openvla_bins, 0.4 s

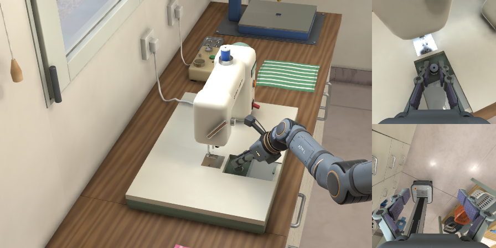R 766 -101 1695, 4 82 58, 99 -13 12, 106. L 160 106 1790, -52 36 77, 61 -48 63, 19. Camera 1150, -4 -82 -58

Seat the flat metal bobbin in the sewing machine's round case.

128 128 128 128 128 128 255 128 135 132 128 128 128 34
